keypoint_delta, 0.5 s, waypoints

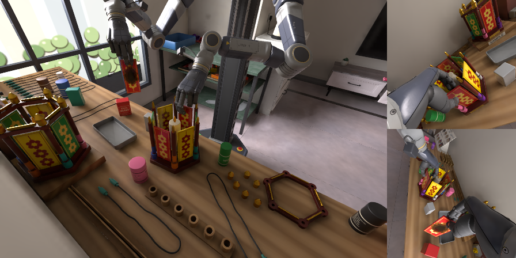R -239 255 701, 0 100 0, 30 0 -95, 0, tips 15 39 123, 23 50 125, 6 51 125, -10 43 56, -22 42 51. L -16 363 551, -5 99 -11, 50 12 86, 25, tips 15 -26 124, 23 -67 125, 7 -67 125, -10 -43 59, -22 -40 53. Base. Camera 1307, 3 64 77, 100 -4 0

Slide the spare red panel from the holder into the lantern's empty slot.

R500500500500500500500500500t509550463i490467477m497473481r500500500l501499501 L500496500508503514492499487t500508500i500492500m500492500r500502507l500501510 B500500500
